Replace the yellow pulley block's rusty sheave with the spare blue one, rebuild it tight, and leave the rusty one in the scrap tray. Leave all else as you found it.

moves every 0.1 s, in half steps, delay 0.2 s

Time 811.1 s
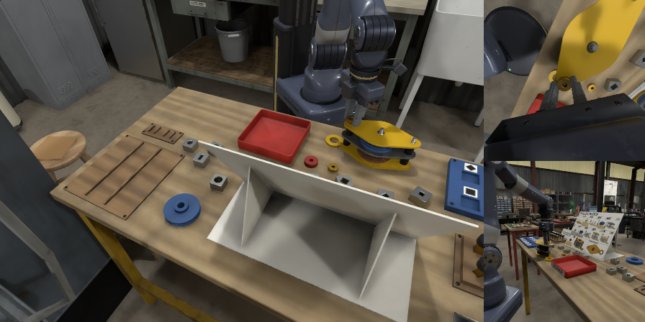C545 R567630412500600500545500411026e568534488

R500500500501378503500
R499500502501380503500
R499500502501380503500
R499500502501378503500
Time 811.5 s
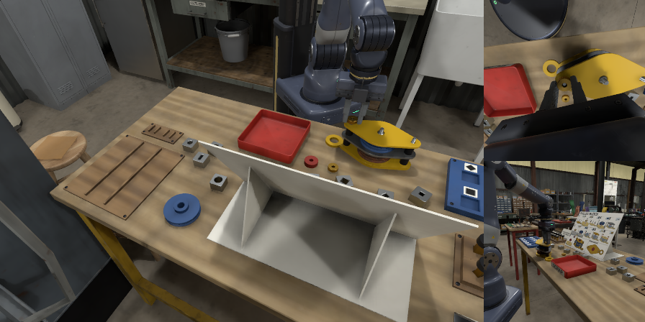C545 R567630411501600499598499479026e568534488

R499500502501382503500
R499500502501380503500
R499500502501380503500
R499500502499380504500
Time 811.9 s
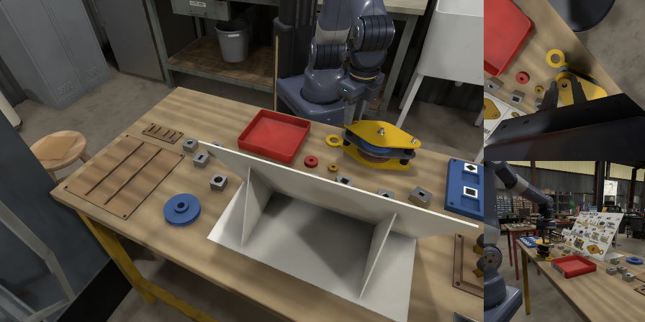C545 R567630411501600500577499563026e568534488

R499500502499378504500
R499500502499378502500
R499500502500378500500
R499500502499378502500
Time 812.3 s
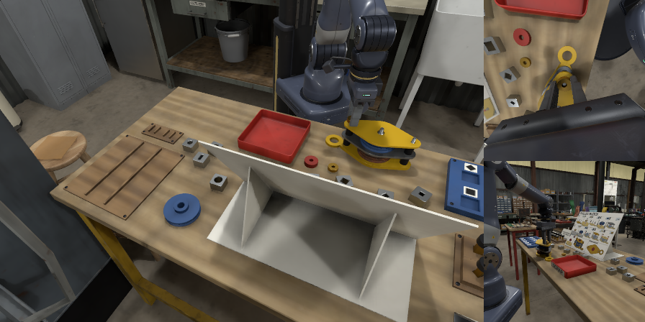C545 R568630411500600500499500600026e568534488

R499500502499378502500
R499500502501380503500
R499500502502388501500
R497500501502428501500
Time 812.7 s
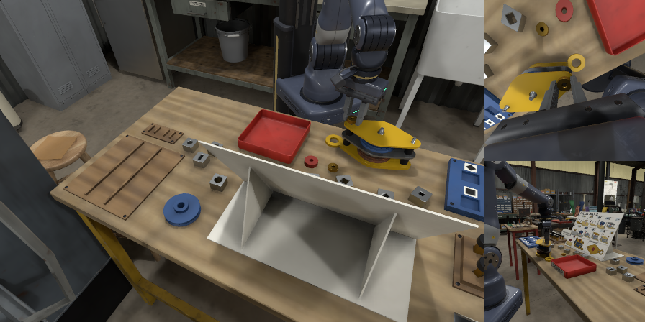C545 R568630412500600500421500561026e568534488

hold
hold
hold
R497500501499550502514
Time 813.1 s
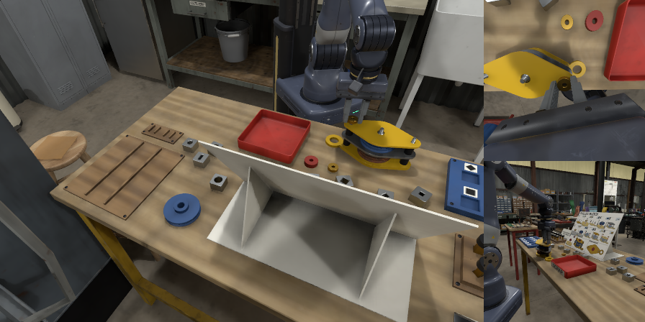C545 R568630412501600500403501522026e568534488

R497500501500600500510
R500500500500620500500
R500500500500622500500
R500500500500620500500
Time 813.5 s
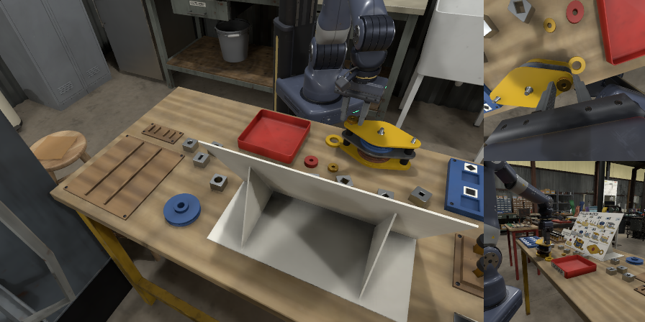C545 R567630412500600500424500564036e568534488

R500498500500618500500
R500498500498620499500
R500500500498622499500
R499500502498620499500
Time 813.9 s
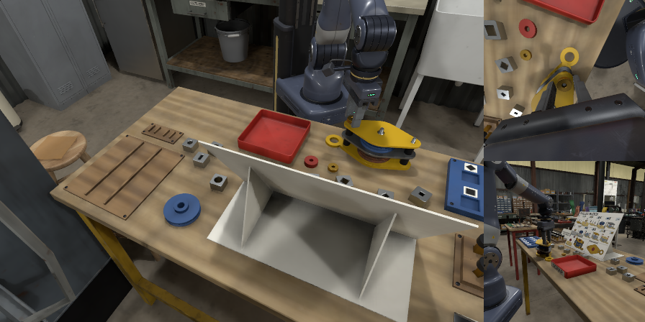C545 R567630412500600500514500599036e568534488

R499500502501620498500
R500498500499622497500
R500500500498622499500
R500500500500622500500
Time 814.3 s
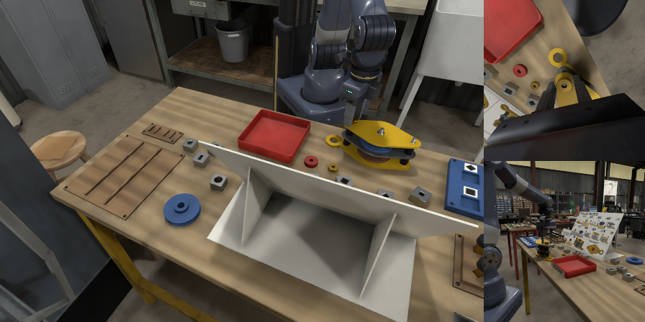C545 R567630412500600500586500551036e568534488

R500500500501620498500
R500500500498622499500
R499498502498622499500
R499498502498620499500
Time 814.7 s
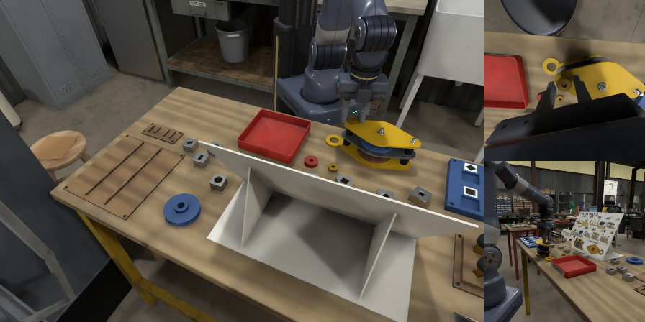C545 R568630411500600500597500475036e568534487

R498500499498620499500
R500500500498620499500
R500500500501622498500
R499500502501620498500
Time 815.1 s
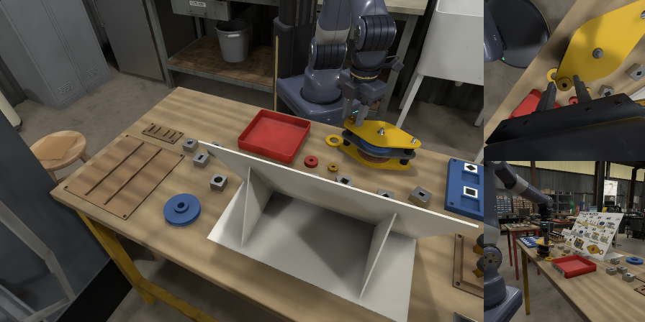C545 R567630411500600499540500408036e568534488

R499500502498614499500
R500498500498572499500
R500498500500526500500
hold
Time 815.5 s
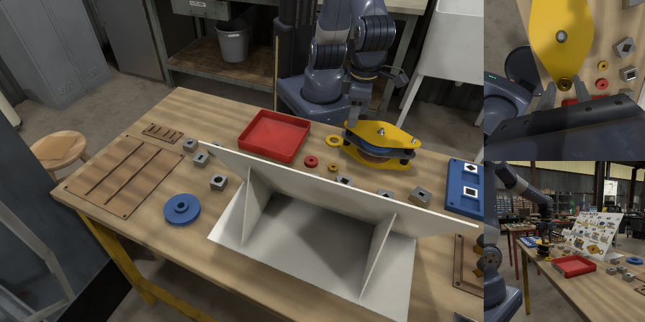C545 R567630412500600500459500409036e568534488

hold
R500500500500450500464
R500500500500400500500
R499500502500378500500
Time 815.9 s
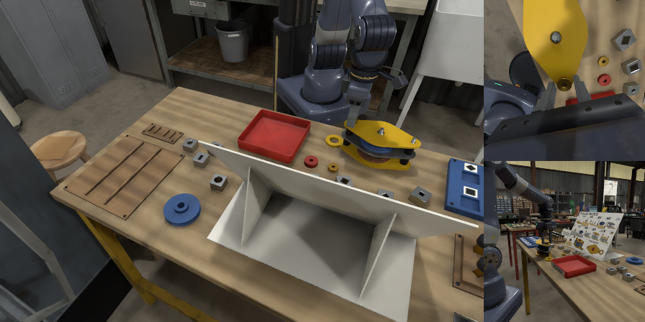C545 R567630412500600500458500409035e568534488

R499500502500378500500
R499500502502380501500
R499500502501380503500
R499500502501380503500
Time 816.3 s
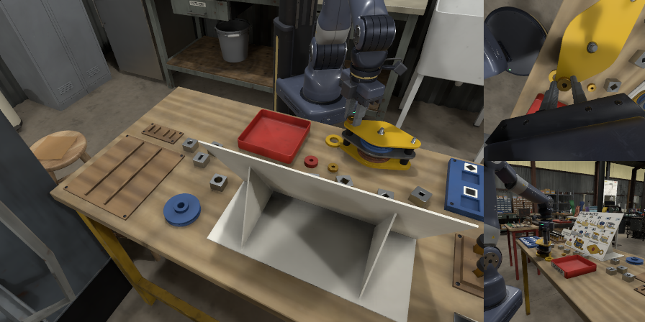C545 R568630412500600500554500416026e568534488

R499500502502378501500
R499500502502378501500
R499500502501380503500
R499500502501382503500
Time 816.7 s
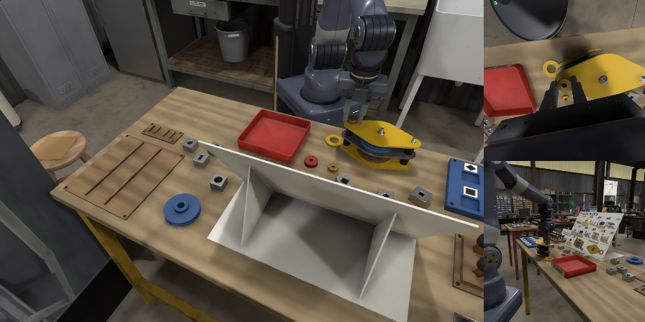C545 R568630412501600500598499479026e568534488

R499498502501380503500
R499498502501380503500
R497498501501380503500
R497498501501378503500
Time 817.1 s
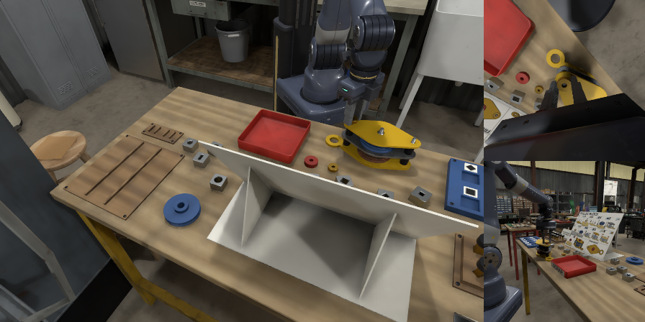C545 R568630412501600500577499563026e568534488

R500498500501380503500
R500498500499378502500
R500498500499380502500
R499496502500380500500
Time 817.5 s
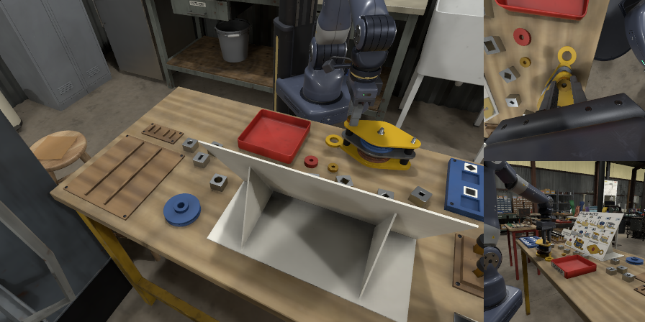C545 R568630412500600500487500599026e568534488

R500498500500380500500
R500498500500380500500
R500498500500388500500
R500498500500428500500
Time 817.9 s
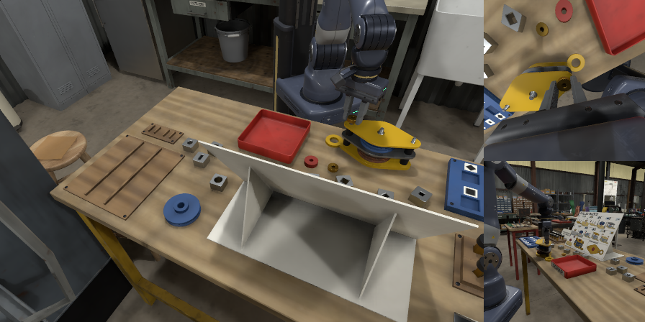C545 R567630412500600500421500561026e568534488

hold
hold
hold
R497482501500510500500
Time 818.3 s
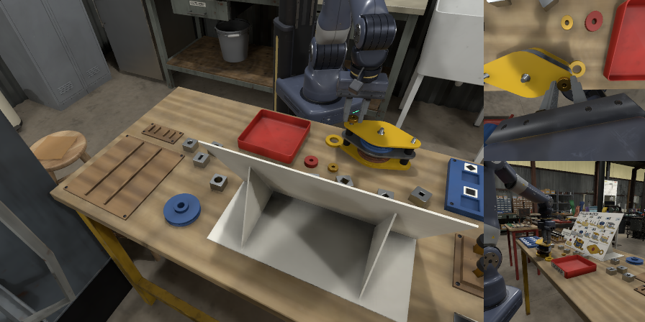C545 R568630412500600500403500522026e568534488

R497466501500524500500
R493460500500558500500
R485466497500590500500
R474478492500608500500
R467494493500614500500
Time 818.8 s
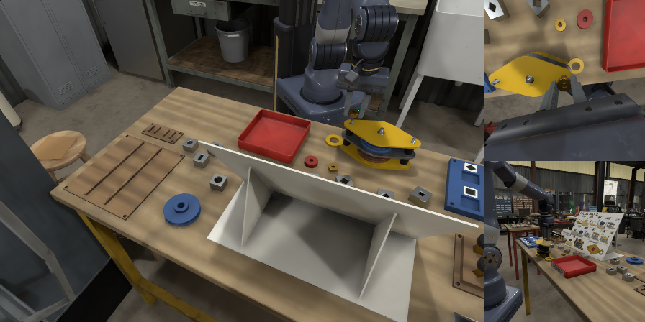C545 R567624412500600500410500543026e568534490

R462508492500616500500
R462516492500614500500
R465520491498614499500
R468524491498614499500
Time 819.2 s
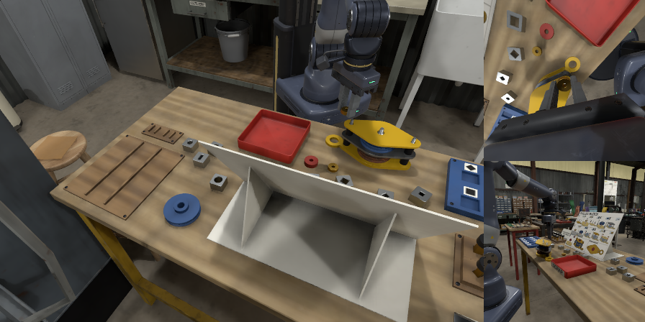C545 R560622410500600500470500596026e567534489

R471528493500616500500
R474530495500616500500
R476532496500614500500
R482534495498612499500
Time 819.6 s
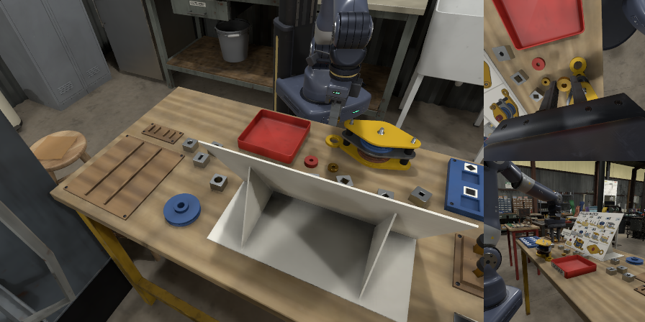C545 R553628408500600500562500579026e565535484

R484536495498614499500
R488536497500614500500
R491538499500616500500
R493538500498612499500
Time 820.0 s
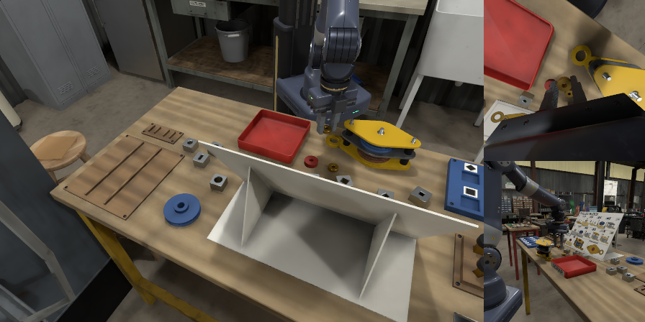C545 R549635407500600500599500517026e564536480

R496538499498610499500
R497538501500602500500
R498536499500576500500
R498534499498546499500
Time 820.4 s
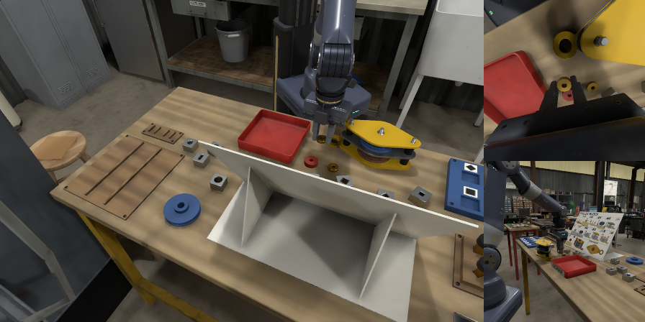C545 R548644407500600500578500437026e562538476

R499528502500522500500
R501522503
R500512500
hold
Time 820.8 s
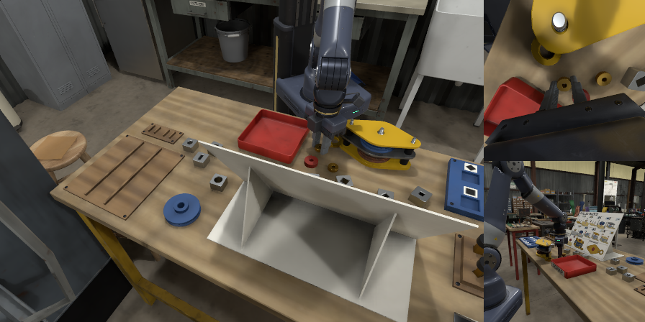C545 R547651407500600500547500412026e561539471

hold
R500502500500500500514
R500502500499500502508
hold
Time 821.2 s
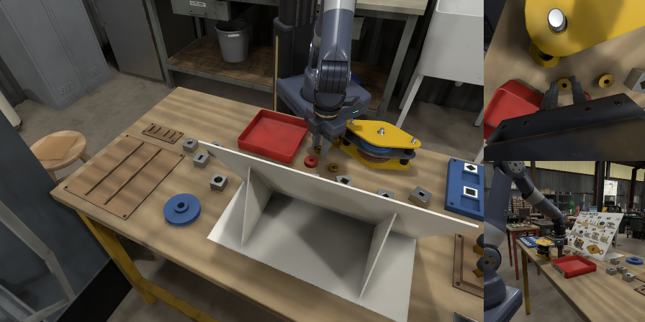C545 R547652407500600500547500412027e561540470

hold
R499498502
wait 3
R500476500500500500540
R502448501500498500540
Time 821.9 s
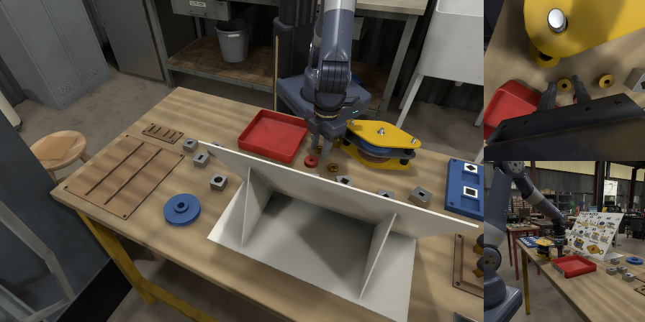C545 R547653407499600500547500412034e561540470

R507418500498486499540
R518400498500468500540
R539396495502436501540
R558408492503408499540
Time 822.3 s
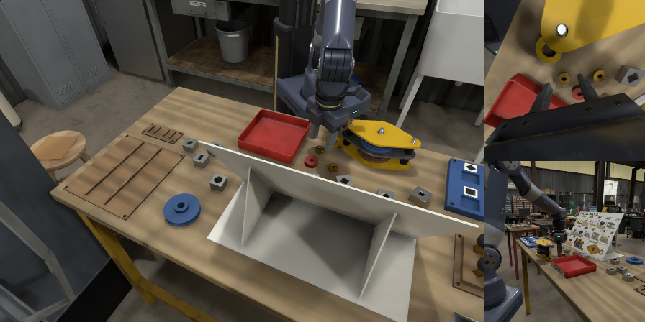C545 R548643406500600499551500414057e563537476

R568428492503392499535
R570446491500386500500
R570460488500386500500
R567468489502388501500
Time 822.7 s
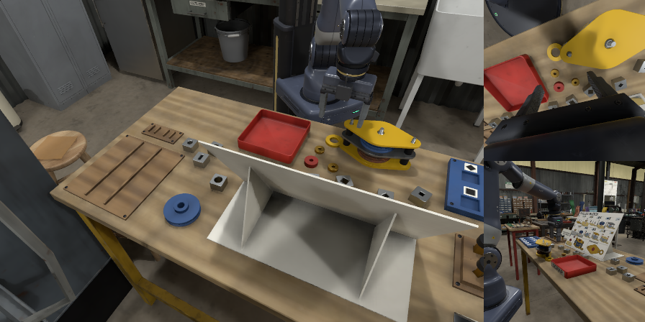C545 R559623405500600500591500459093e567535484

R569476490502388501500
R566484491501390498500
R556506491501406498500
R545528493500426500500
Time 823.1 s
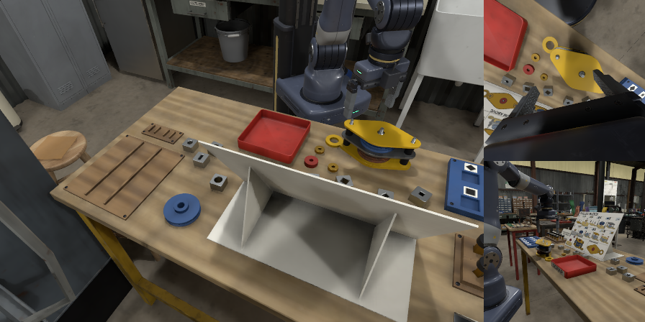C545 R574615402499600500591501542110e570535484

R525536498500458500500
R507534500
R498520499
hold
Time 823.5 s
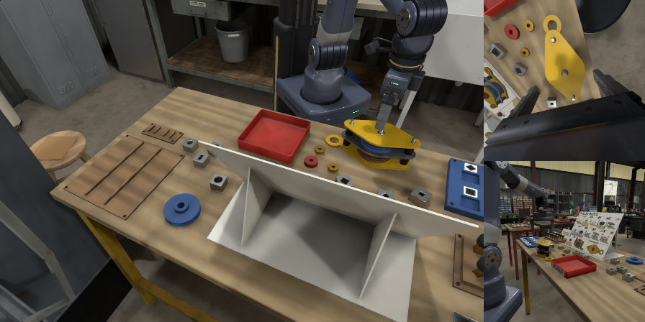C545 R584620401500600500556500583110e572536481

R499500502
hold
hold
hold
hold
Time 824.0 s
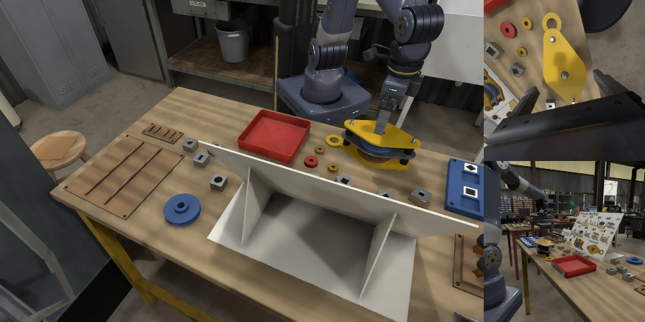C545 R584622401500600500556500583110e572536480

R499516502
R499536502
R500552500
R500560500
R500560500
R499558502
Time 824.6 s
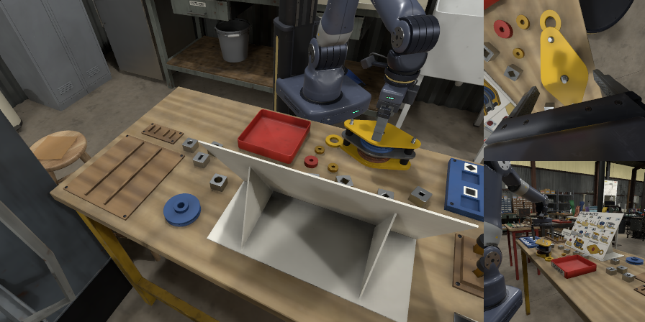C545 R584629401500600500556500583110e572537478

R499544502
R499526502
R499512502
hold
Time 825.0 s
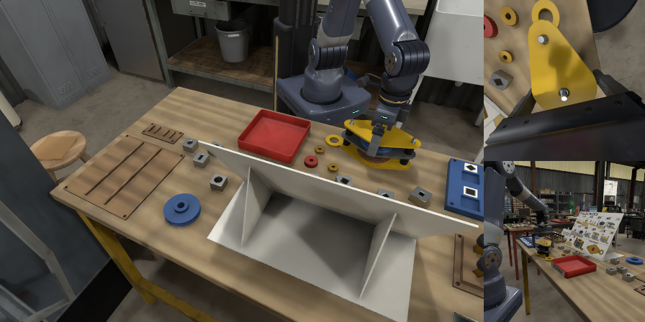C545 R584641401500600500556500583110e573538473

hold
hold
R500498500500498500460
R500498500500498500460
R500498500500500500460
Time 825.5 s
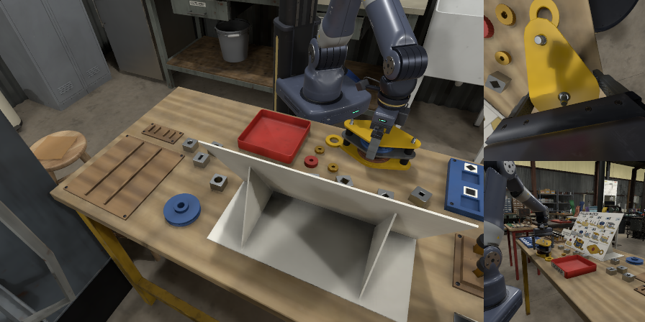C545 R584643401500600500556500583110e573539472

R499500502500500500490
R499500502500500500490
R499500502500500500490
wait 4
R499484502
R499468502
R499448502
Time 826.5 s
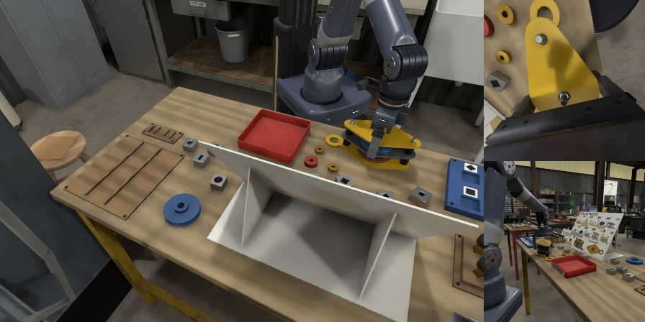C545 R584643401500600500555500583101e573539472

R500434500
R500432500
R499424502
R499430502
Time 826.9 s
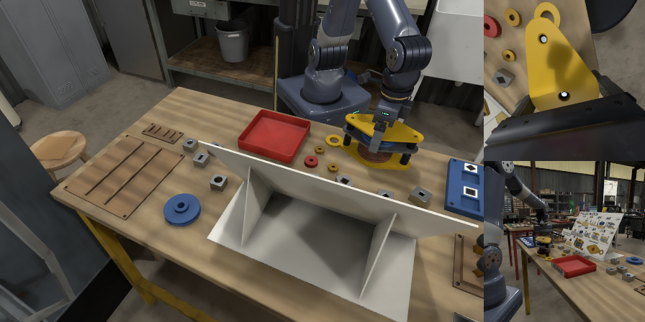C545 R584636401500600500555500583101e573538475

R500446500
R498470499
hold
R499486502
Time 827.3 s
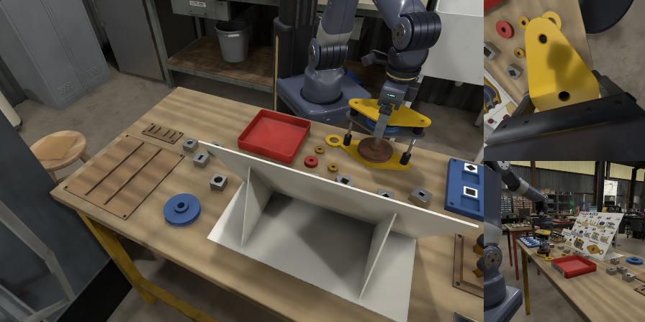C545 R584625401500600500555500583101e572536480

hold
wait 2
R483488508500504500500
R463488516500508500500
R434488528500512500500
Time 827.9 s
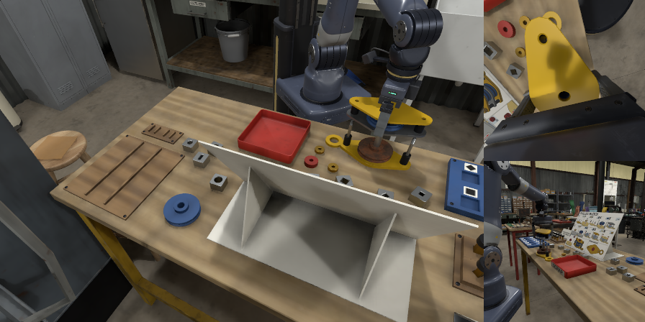C545 R584624401500600500555500583101e572536480

R412488536500514500500
R399488541500516500500
R401488543499518502500
R398488543499518502500
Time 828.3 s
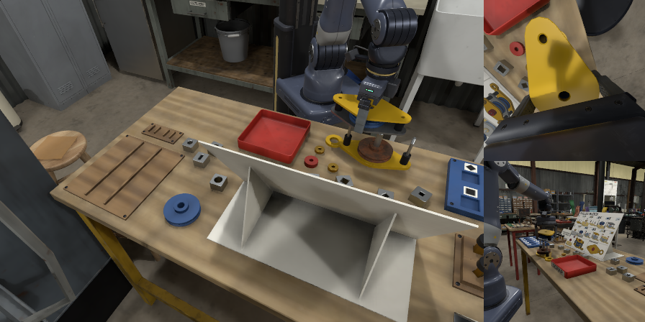C545 R571625406500600500562500579101e569535485

R398488543500518500500
R395488544502518501500
R397488545502518501500
R398488543499518502500
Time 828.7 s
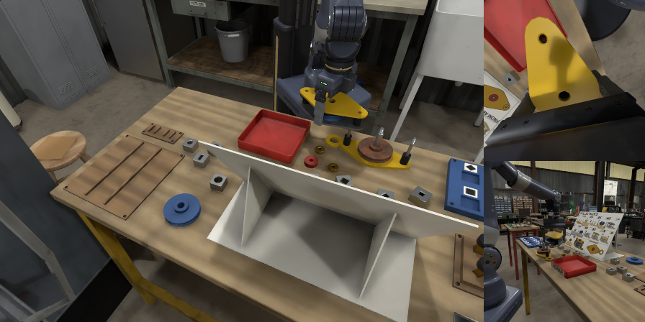C545 R547625416501600500573500569101e565533492

R399488541499518502500
R401490543502518501500
R399492541502518501500
R399496541500516500500
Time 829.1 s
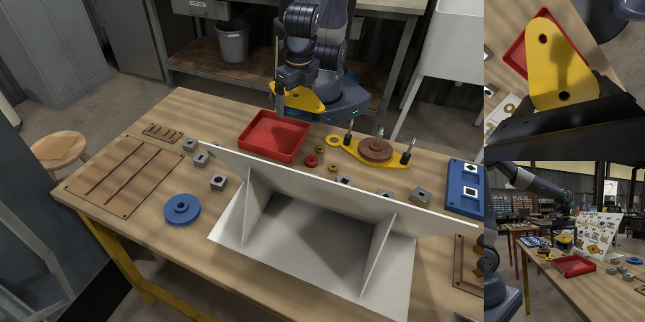C545 R527625424500600499580500560101e563533494

R399500541500516500500
R399504541502518501500
R400508540501518503500
R405516539501516503500
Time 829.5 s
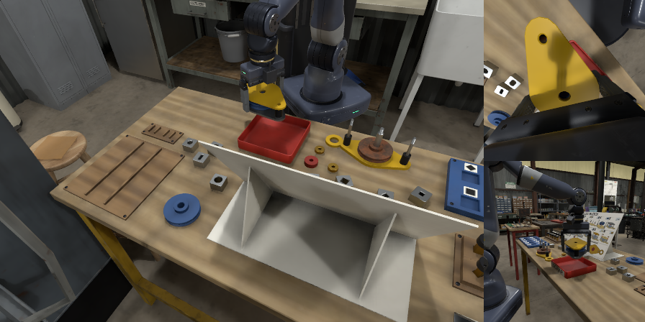C545 R505627433501600500587499549101e557534491

R411526537500516500500
R423534531500514500500
R438542526499510502500
R457550518501508503500
